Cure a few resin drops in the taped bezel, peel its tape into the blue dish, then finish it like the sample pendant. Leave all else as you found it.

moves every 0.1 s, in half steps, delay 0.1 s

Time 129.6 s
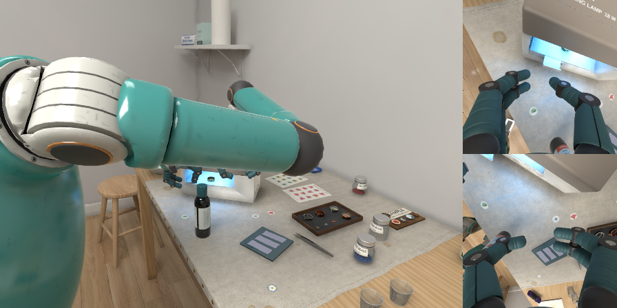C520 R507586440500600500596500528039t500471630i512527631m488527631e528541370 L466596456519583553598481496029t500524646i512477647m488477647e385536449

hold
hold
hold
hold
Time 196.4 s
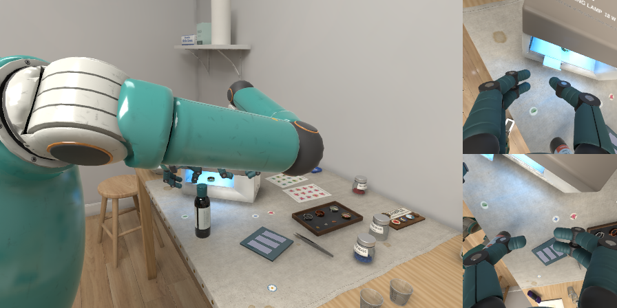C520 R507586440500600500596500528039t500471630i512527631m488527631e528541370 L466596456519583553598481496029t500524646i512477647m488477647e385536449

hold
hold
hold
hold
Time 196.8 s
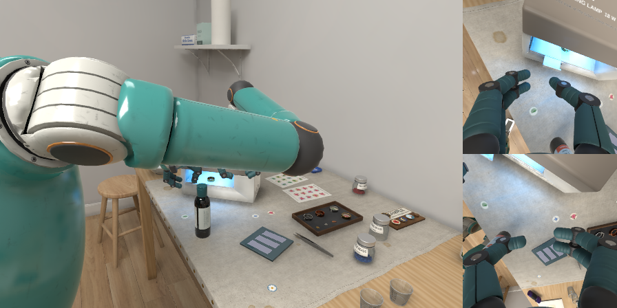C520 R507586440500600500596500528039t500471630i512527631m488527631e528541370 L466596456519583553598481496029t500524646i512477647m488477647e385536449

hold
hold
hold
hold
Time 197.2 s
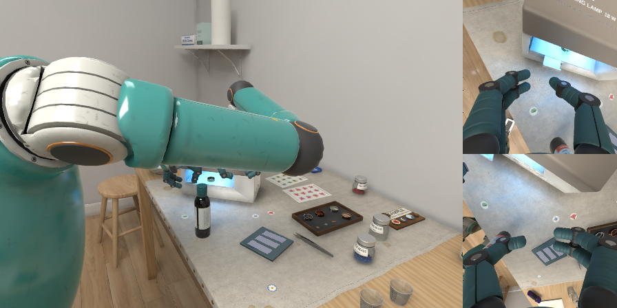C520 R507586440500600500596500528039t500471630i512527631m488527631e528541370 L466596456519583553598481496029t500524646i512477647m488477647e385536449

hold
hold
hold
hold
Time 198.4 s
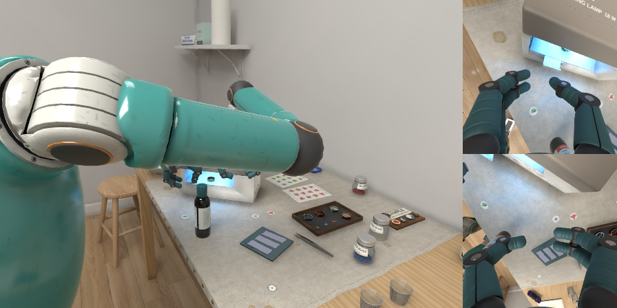C520 R507586440500600500596500528039t500471630i512527631m488527631e528541370 L466596456519583553598481496029t500524646i512477647m488477647e385536449

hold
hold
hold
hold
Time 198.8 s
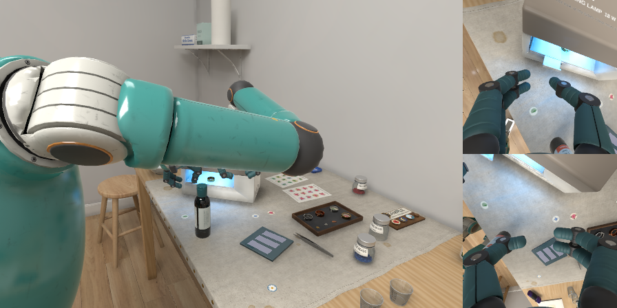C520 R507586440500600500596500528039t500471630i512527631m488527631e528541370 L466596456519583553598481496029t500524646i512477647m488477647e385536449

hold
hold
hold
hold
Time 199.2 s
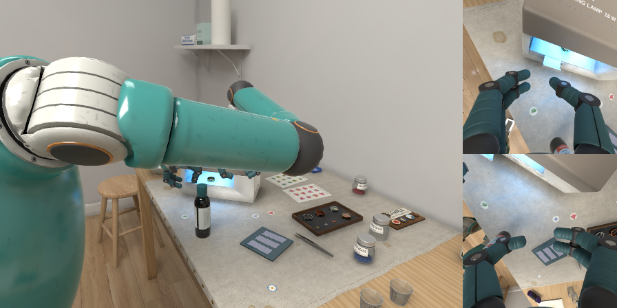C520 R507586440500600500596500528039t500471630i512527631m488527631e528541370 L466596456519583553598481496029t500524646i512477647m488477647e385536449

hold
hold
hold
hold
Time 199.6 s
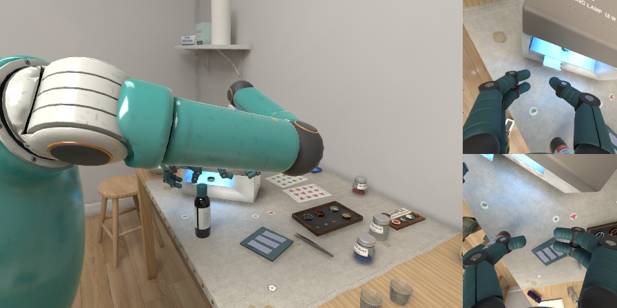C520 R507586440500600500596500528039t500471630i512527631m488527631e528541370 L466596456519583553598481496029t500524646i512477647m488477647e385536449

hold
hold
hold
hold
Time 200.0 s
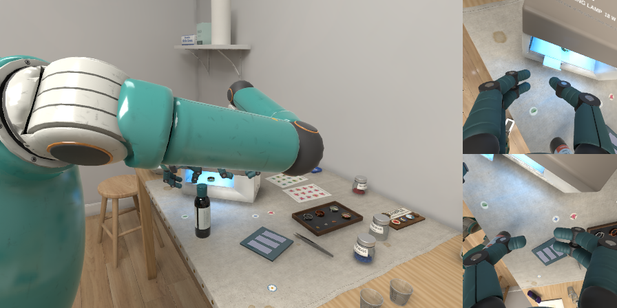C520 R507586440500600500596500528039t500471630i512527631m488527631e528541370 L466596456519583553598481496029t500524646i512477647m488477647e385536449

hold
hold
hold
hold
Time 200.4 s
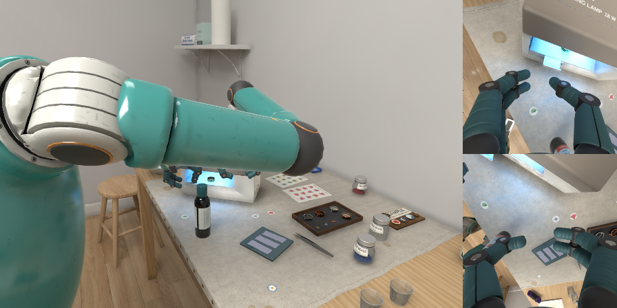C520 R507586440500600500596500528039t500471630i512527631m488527631e528541370 L466596456519583553598481496029t500524646i512477647m488477647e385536449

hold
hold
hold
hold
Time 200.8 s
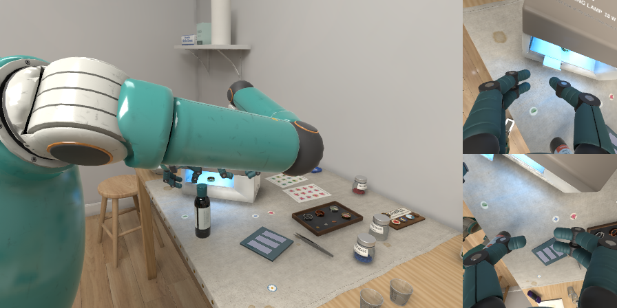C520 R507586440500600500596500528039t500471630i512527631m488527631e528541370 L466596456519583553598481496029t500524646i512477647m488477647e385536449

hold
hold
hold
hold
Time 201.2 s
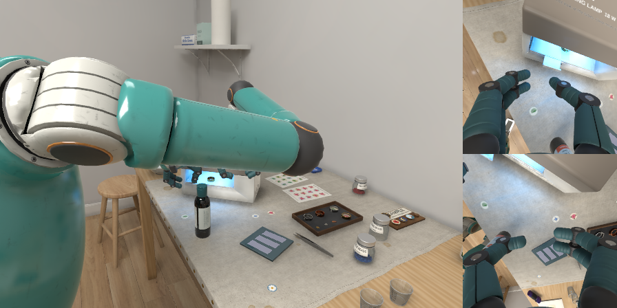C520 R507586440500600500596500528039t500471630i512527631m488527631e528541370 L466596456519583553598481496029t500524646i512477647m488477647e385536449

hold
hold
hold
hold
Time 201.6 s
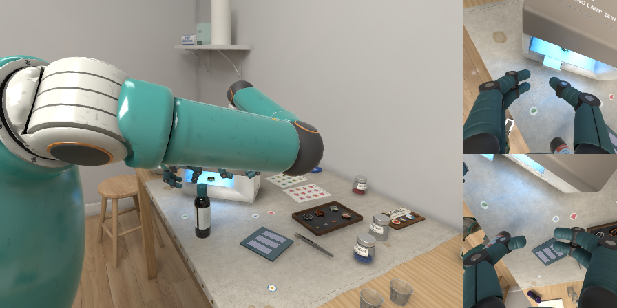C520 R507586440500600500596500528039t500471630i512527631m488527631e528541370 L466596456519583553598481496029t500524646i512477647m488477647e385536449

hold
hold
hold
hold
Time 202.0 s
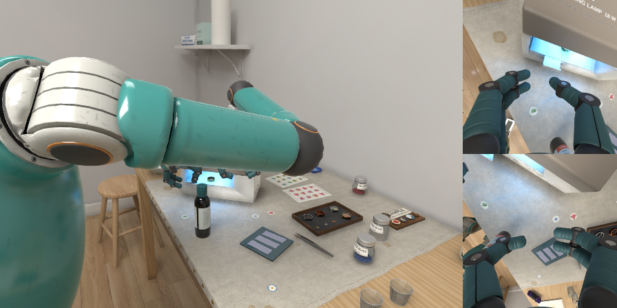C520 R507586440500600500596500528039t500471630i512527631m488527631e528541370 L466596456519583553598481496029t500524646i512477647m488477647e385536449

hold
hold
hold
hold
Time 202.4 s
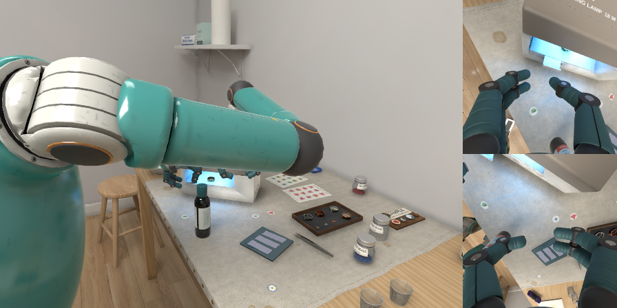C520 R507586440500600500596500528039t500471630i512527631m488527631e528541370 L466596456519583553598481496029t500524646i512477647m488477647e385536449

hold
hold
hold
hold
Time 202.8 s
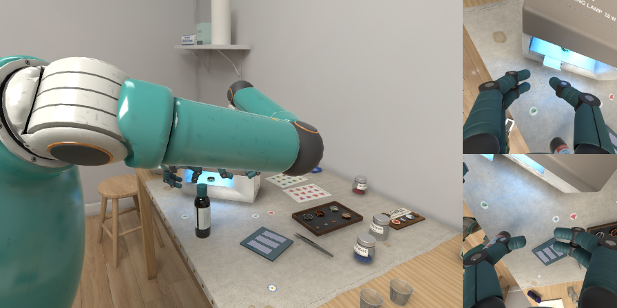C520 R507586440500600500596500528039t500471630i512527631m488527631e528541370 L466596456519583553598481496029t500524646i512477647m488477647e385536449

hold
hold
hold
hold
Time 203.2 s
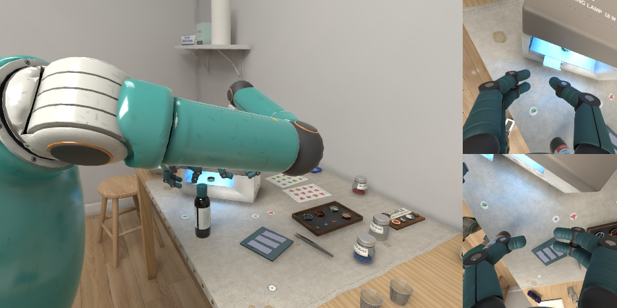C520 R507586440500600500596500528039t500471630i512527631m488527631e528541370 L466596456519583553598481496029t500524646i512477647m488477647e385536449

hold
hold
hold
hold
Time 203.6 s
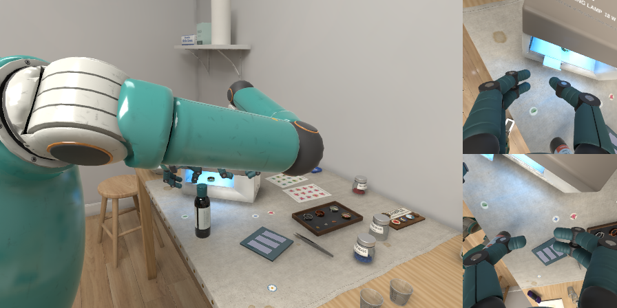C520 R507586440500600500596500528039t500471630i512527631m488527631e528541370 L466596456519583553598481496029t500524646i512477647m488477647e385536449

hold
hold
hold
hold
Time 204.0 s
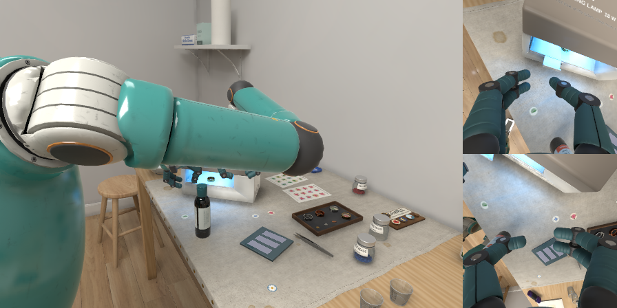C520 R507586440500600500596500528039t500471630i512527631m488527631e528541370 L466596456519583553598481496029t500524646i512477647m488477647e385536449

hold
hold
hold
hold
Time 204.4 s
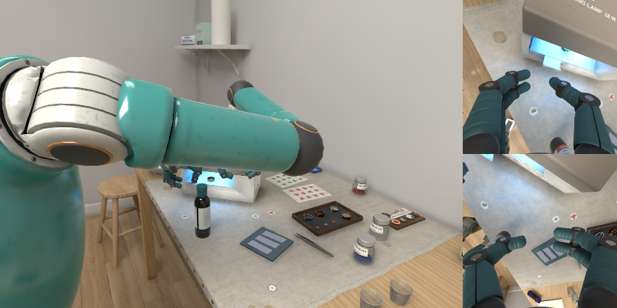C520 R507586440500600500596500528039t500471630i512527631m488527631e528541370 L466596456519583553598481496029t500524646i512477647m488477647e385536449

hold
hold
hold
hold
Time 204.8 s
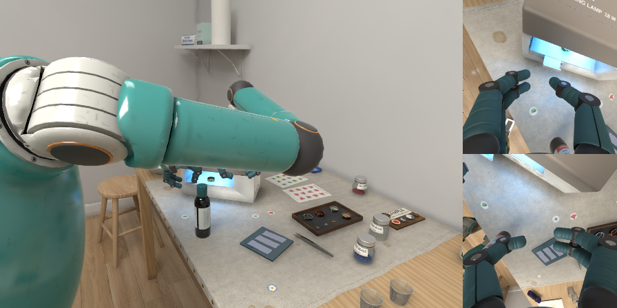C520 R507586440500600500596500528039t500471630i512527631m488527631e528541370 L466596456519583553598481496029t500524646i512477647m488477647e385536449

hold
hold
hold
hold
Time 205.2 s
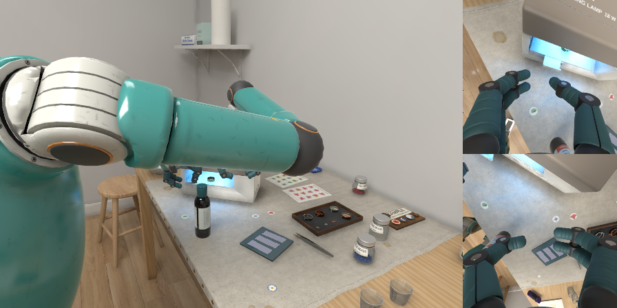C520 R507586440500600500596500528039t500471630i512527631m488527631e528541370 L466596456519583553598481496029t500524646i512477647m488477647e385536449

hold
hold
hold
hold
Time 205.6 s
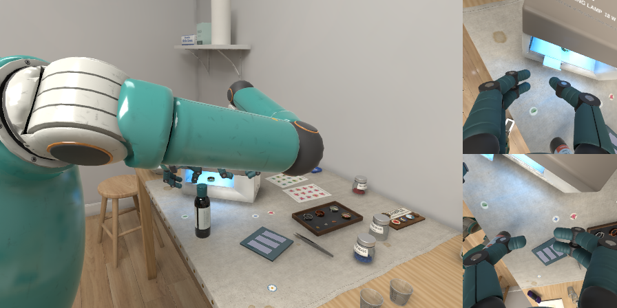C520 R507586440500600500596500528039t500471630i512527631m488527631e528541370 L466596456519583553598481496029t500524646i512477647m488477647e385536449

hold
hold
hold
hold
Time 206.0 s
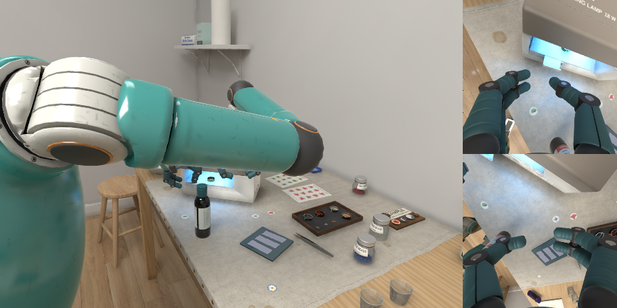C520 R507586440500600500596500528039t500471630i512527631m488527631e528541370 L466596456519583553598481496029t500524646i512477647m488477647e385536449

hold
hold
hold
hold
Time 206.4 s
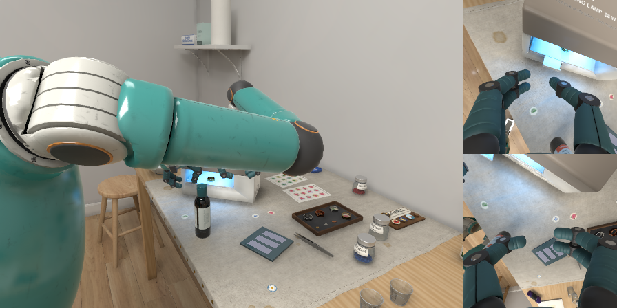C520 R507586440500600500596500528039t500471630i512527631m488527631e528541370 L466596456519583553598481496029t500524646i512477647m488477647e385536449

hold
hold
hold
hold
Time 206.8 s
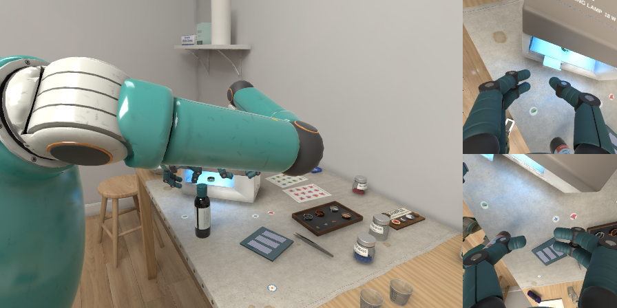C520 R507586440500600500596500528039t500471630i512527631m488527631e528541370 L466596456519583553598481496029t500524646i512477647m488477647e385536449

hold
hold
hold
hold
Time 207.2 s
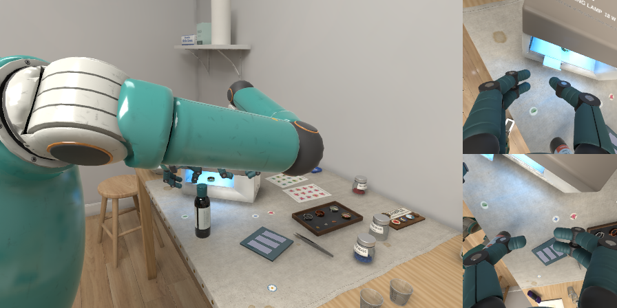C520 R507586440500600500596500528039t500471630i512527631m488527631e528541370 L466596456519583553598481496029t500524646i512477647m488477647e385536449

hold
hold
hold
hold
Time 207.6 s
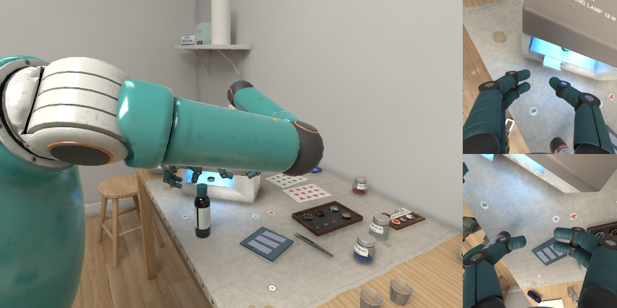C520 R507586440500600500596500528039t500471630i512527631m488527631e528541370 L466596456519583553598481496029t500524646i512477647m488477647e385536449

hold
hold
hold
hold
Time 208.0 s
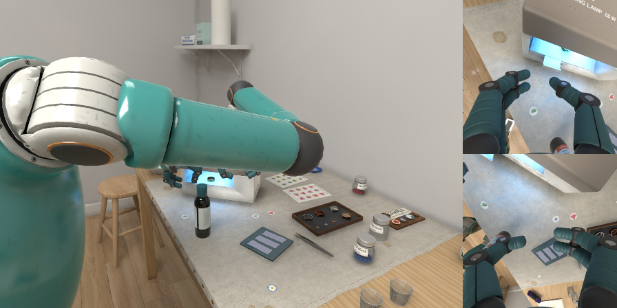C520 R507586440500600500596500528039t500471630i512527631m488527631e528541370 L466596456519583553598481496029t500524646i512477647m488477647e385536449

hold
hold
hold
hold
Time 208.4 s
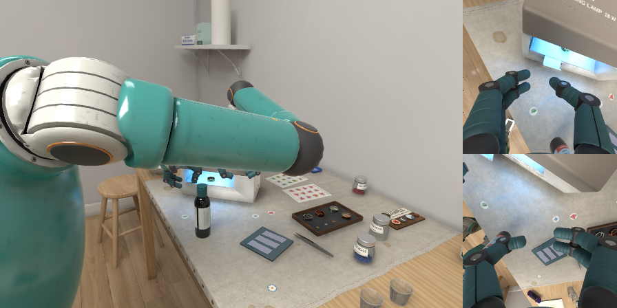C520 R507586440500600500596500528039t500471630i512527631m488527631e528541370 L466596456519583553598481496029t500524646i512477647m488477647e385536449

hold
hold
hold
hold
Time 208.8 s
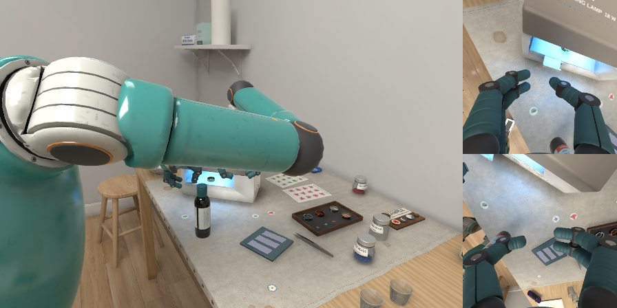C520 R507586440500600500596500528039t500471630i512527631m488527631e528541370 L466596456519583553598481496029t500524646i512477647m488477647e385536449

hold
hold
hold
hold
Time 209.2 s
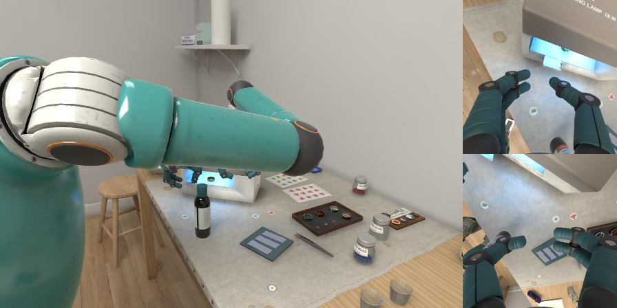C520 R507586440500600500596500528039t500471630i512527631m488527631e528541370 L466596456519583553598481496029t500524646i512477647m488477647e385536449

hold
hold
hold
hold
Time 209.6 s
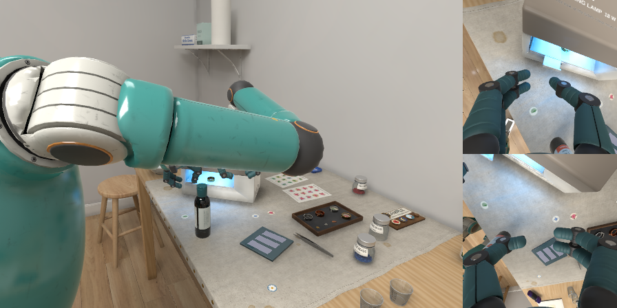C520 R507586440500600500596500528039t500471630i512527631m488527631e528541370 L466596456519583553598481496029t500524646i512477647m488477647e385536449

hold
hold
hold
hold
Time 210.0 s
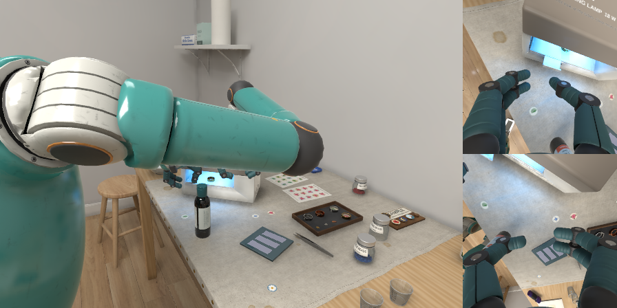C520 R507586440500600500596500528039t500471630i512527631m488527631e528541370 L466596456519583553598481496029t500524646i512477647m488477647e385536449

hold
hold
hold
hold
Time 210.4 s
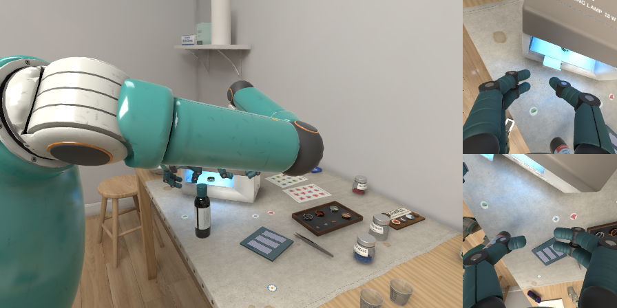C520 R507586440500600500596500528039t500471630i512527631m488527631e528541370 L466596456519583553598481496029t500524646i512477647m488477647e385536449

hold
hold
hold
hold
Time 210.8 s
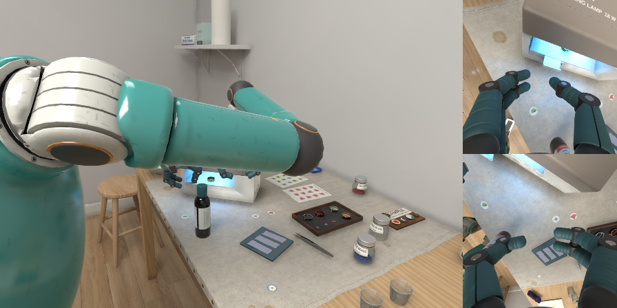C520 R507586440500600500596500528039t500471630i512527631m488527631e528541370 L466596456519583553598481496029t500524646i512477647m488477647e385536449

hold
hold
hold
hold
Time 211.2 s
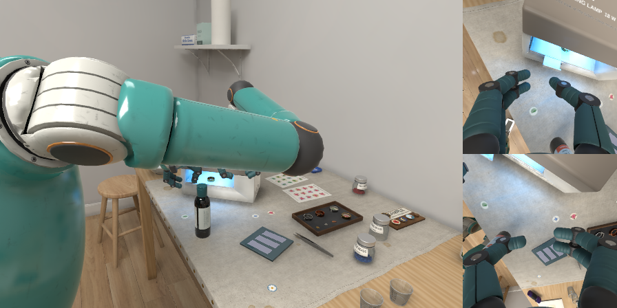C520 R507586440500600500596500528039t500471630i512527631m488527631e528541370 L466596456519583553598481496029t500524646i512477647m488477647e385536449

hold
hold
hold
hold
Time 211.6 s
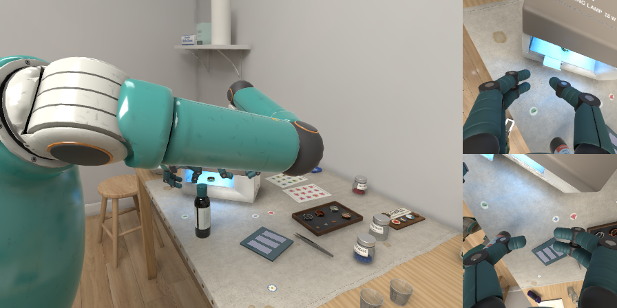C520 R507586440500600500596500528039t500471630i512527631m488527631e528541370 L466596456519583553598481496029t500524646i512477647m488477647e385536449

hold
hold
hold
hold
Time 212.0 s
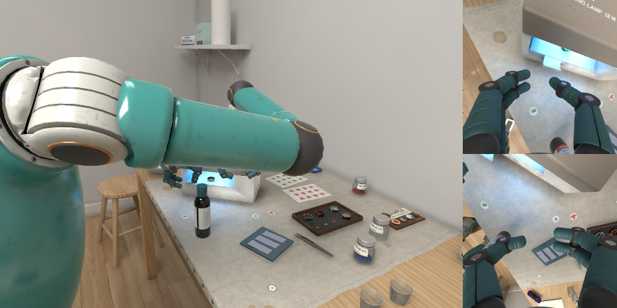C520 R507586440500600500596500528039t500471630i512527631m488527631e528541370 L466596456519583553598481496029t500524646i512477647m488477647e385536449

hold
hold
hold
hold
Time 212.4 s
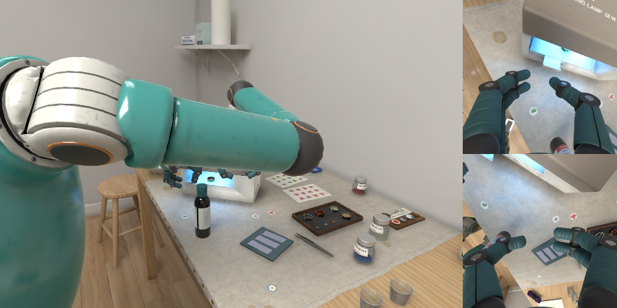C520 R507586440500600500596500528039t500471630i512527631m488527631e528541370 L466596456519583553598481496029t500524646i512477647m488477647e385536449

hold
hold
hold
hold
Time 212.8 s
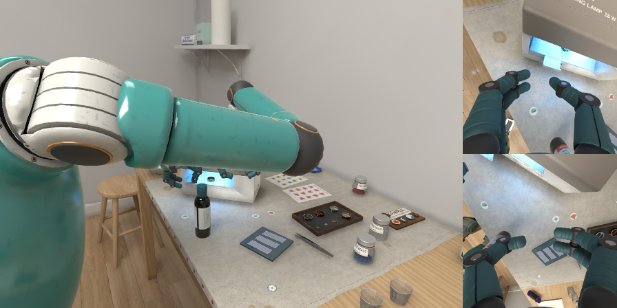C520 R507586440500600500596500528039t500471630i512527631m488527631e528541370 L466596456519583553598481496029t500524646i512477647m488477647e385536449

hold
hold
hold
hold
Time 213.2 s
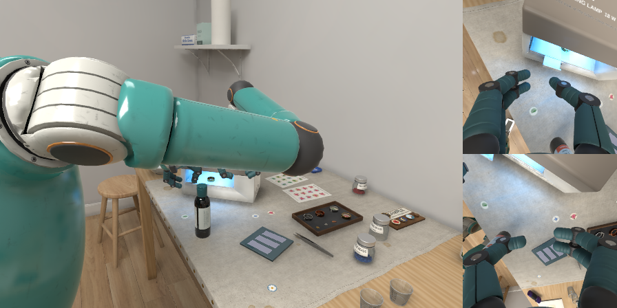C520 R507586440500600500596500528039t500471630i512527631m488527631e528541370 L466596456519583553598481496029t500524646i512477647m488477647e385536449

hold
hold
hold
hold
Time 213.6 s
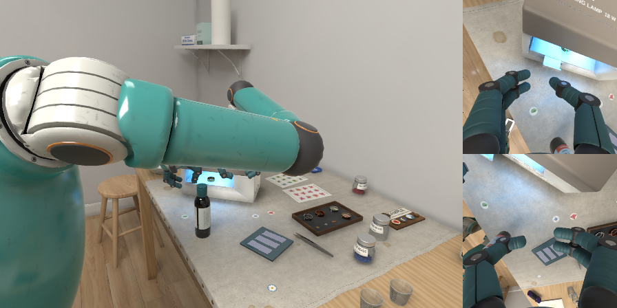C520 R507586440500600500596500528039t500471630i512527631m488527631e528541370 L466596456519583553598481496029t500524646i512477647m488477647e385536449

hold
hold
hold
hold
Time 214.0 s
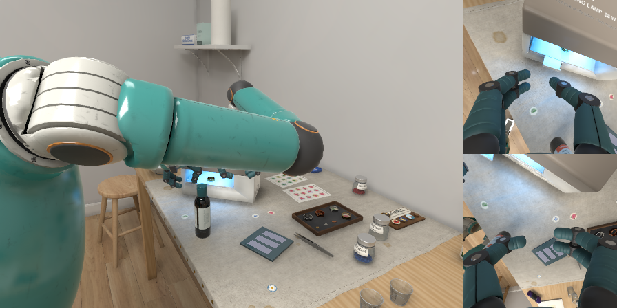C520 R507586440500600500596500528039t500471630i512527631m488527631e528541370 L466596456519583553598481496029t500524646i512477647m488477647e385536449

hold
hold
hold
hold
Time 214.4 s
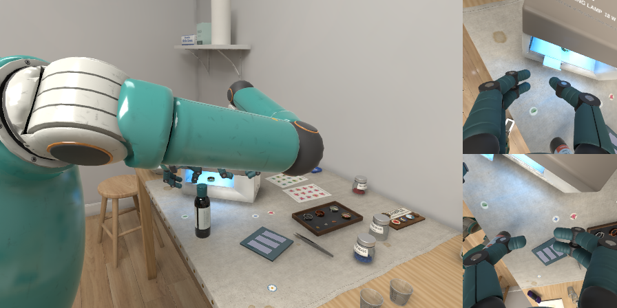C520 R507586440500600500596500528039t500471630i512527631m488527631e528541370 L466596456519583553598481496029t500524646i512477647m488477647e385536449

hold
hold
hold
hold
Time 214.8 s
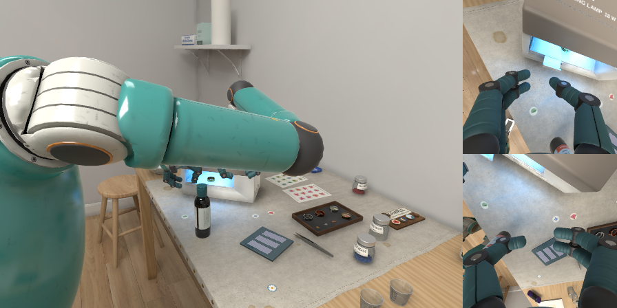C520 R507586440500600500596500528039t500471630i512527631m488527631e528541370 L466596456519583553598481496029t500524646i512477647m488477647e385536449

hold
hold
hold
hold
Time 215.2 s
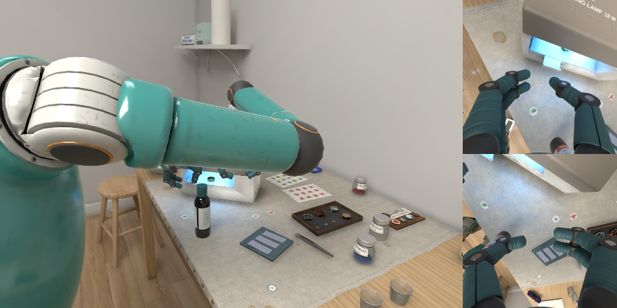C520 R507586440500600500596500528039t500471630i512527631m488527631e528541370 L466596456519583553598481496029t500524646i512477647m488477647e385536449

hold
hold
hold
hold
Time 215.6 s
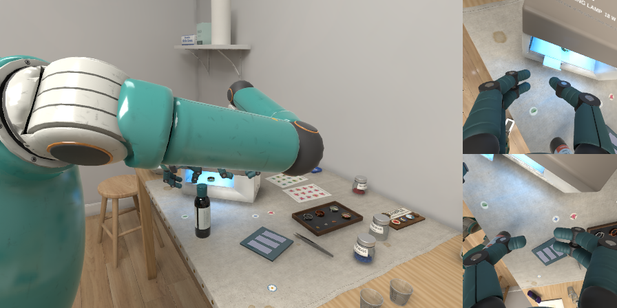C520 R507586440500600500596500528039t500471630i512527631m488527631e528541370 L466596456519583553598481496029t500524646i512477647m488477647e385536449

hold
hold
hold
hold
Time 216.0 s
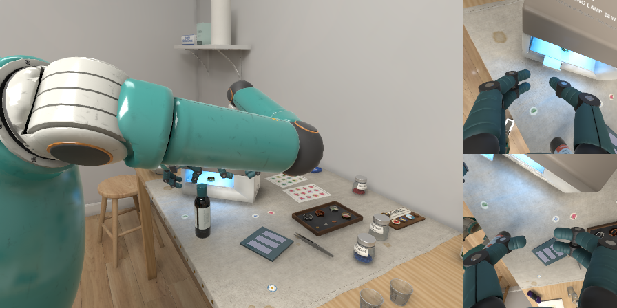C520 R507586440500600500596500528039t500471630i512527631m488527631e528541370 L466596456519583553598481496029t500524646i512477647m488477647e385536449

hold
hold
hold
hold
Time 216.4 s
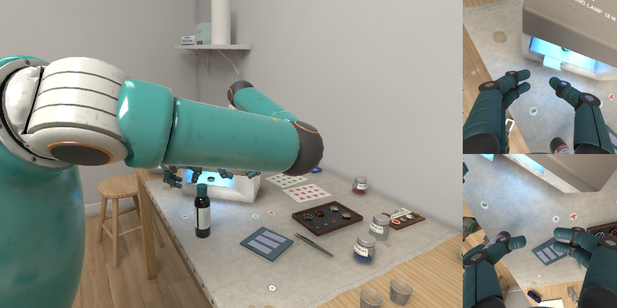C520 R507586440500600500596500528039t500471630i512527631m488527631e528541370 L466596456519583553598481496029t500524646i512477647m488477647e385536449

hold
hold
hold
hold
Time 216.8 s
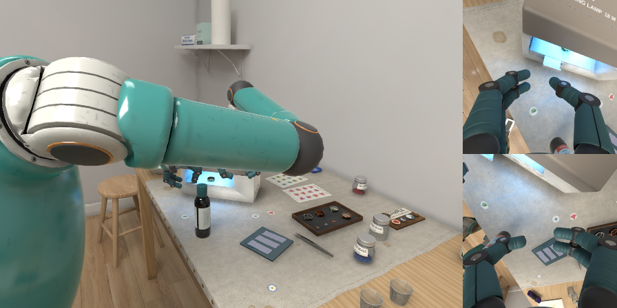C520 R507586440500600500596500528039t500471630i512527631m488527631e528541370 L466596456519583553598481496029t500524646i512477647m488477647e385536449

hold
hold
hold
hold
